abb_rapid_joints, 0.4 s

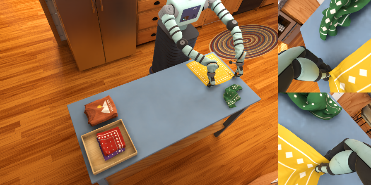R joints 71 16 -49 37 63 -76 63, 659 -112 857, -21 3 -98, 97 -14 -21, 0, tips 14 36 105, 19 43 106, 4 39 105. L joints 79 25 -83 37 89 -58 57, 675 167 857, -17 -1 -98, -98 -10 17, 0, tips 12 -42 103, 20 -39 105, 4 -39 105. Torso joints 281. Base. Camera 1220 -1092 2098, -50 27 -82, 45 89 3
T_ROB_R: MoveAbsJ [70.7,15.7,-48.7,36.9,62.7,-76.1,63.4], vmax, fine, tool0;
T_ROB_R: g_MoveTo 0.0;
T_ROB_R: Set_thumb [14.0,35.6,105.4];
T_ROB_R: Set_index [18.5,43.2,105.9];
T_ROB_R: Set_middle [3.7,38.9,104.9];
T_ROB_L: MoveAbsJ [78.7,25.5,-83.0,36.6,89.4,-58.4,56.7], vmax, fine, tool0;
T_ROB_L: g_MoveTo 0.0;
T_ROB_L: Set_thumb [11.9,-42.4,103.3];
T_ROB_L: Set_index [19.6,-39.2,104.6];
T_ROB_L: Set_middle [3.6,-39.0,104.6];
Set_torso [281.0];
Set_base [0.0,0.0,0.0];

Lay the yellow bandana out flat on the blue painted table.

T_ROB_R: MoveAbsJ [70.4,16.2,-48.5,37.8,63.0,-76.7,63.5], vmax, fine, tool0;
T_ROB_R: g_MoveTo 14.8;
T_ROB_R: Set_thumb [12.3,22.1,103.7];
T_ROB_R: Set_index [17.2,56.2,104.7];
T_ROB_R: Set_middle [3.6,56.7,105.3];
T_ROB_L: MoveAbsJ [78.7,25.9,-83.0,37.2,89.4,-58.8,57.1], vmax, fine, tool0;
T_ROB_L: g_MoveTo 12.8;
T_ROB_L: Set_thumb [13.8,-21.4,104.1];
T_ROB_L: Set_index [17.1,-52.8,104.2];
T_ROB_L: Set_middle [3.3,-52.9,104.9];
Set_base [0.1,0.0,0.0];
